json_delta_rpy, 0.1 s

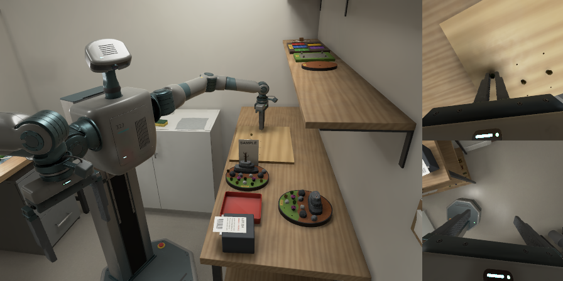R 433 -442 322, 0 0 -100, 0 -100 0, 128. L 289 882 39, 0 0 -100, 13 -99 0, 15. Base. Camera 975 -660 780, -52 73 -44, 83 55 -6

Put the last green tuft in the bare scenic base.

{"left": {"position": {"x": 8.2, "y": -12.5, "z": 6.8}, "grip": 0.10}}
